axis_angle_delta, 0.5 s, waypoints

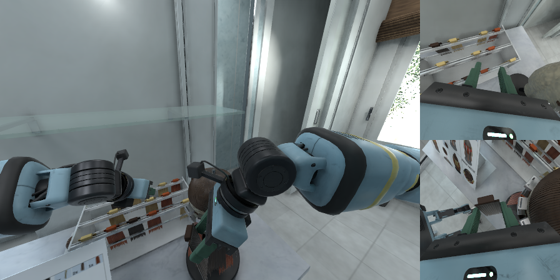R 411 0 305, 7 50 -87, 99 -13 0, 46. L 605 180 277, 70 -12 -70, -16 -99 1, 39. Base. Camera 212 -7 596, 94 -7 -34, -7 -100 0

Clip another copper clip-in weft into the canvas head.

right position: 1.5 -8.4 -6.4; rotation: 0.05 -0.03 -1.00 21.1; gripper: 3.4
left position: 8.7 -3.3 -5.6; rotation: -0.04 0.45 0.89 32.4
base: 0.0 0.0 0.0
